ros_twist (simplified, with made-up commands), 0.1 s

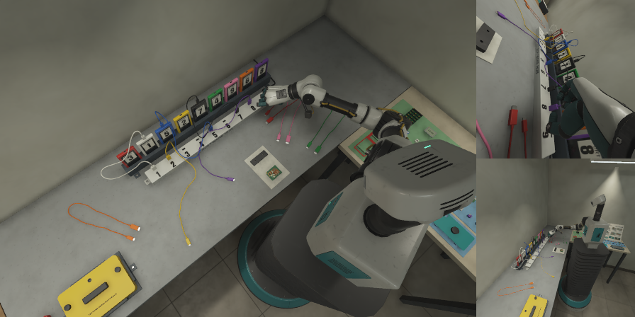R 471 -362 90, 47 -2 -88, 56 78 28, 16, tips 17 25 106, 17 69 108, 6 43 74, -10 40 66, -21 39 59. Base. Camera 170 256 1143, 22 -31 -93, -81 -59 1

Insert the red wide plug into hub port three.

twist: {linear: {x: -0.035, y: -0.027, z: -0.035}, angular: {x: 0.72, y: 0.74, z: -0.59}}
gripper: {position: 0.016}
thumb: {thumb_x: 0.000, thumb_y: 0.000, thumb_z: 0.000}
index: {index_x: 0.000, index_y: 0.000, index_z: 0.000}
middle: {middle_x: 0.000, middle_y: 0.000, middle_z: 0.000}
ring: {ring_x: 0.000, ring_y: 0.000, ring_z: 0.000}
little: {little_x: 0.000, little_y: 0.000, little_z: 0.000}
cmd_vel: {linear: {x: 0.000, y: 0.000}, angular: {z: 0.00}}
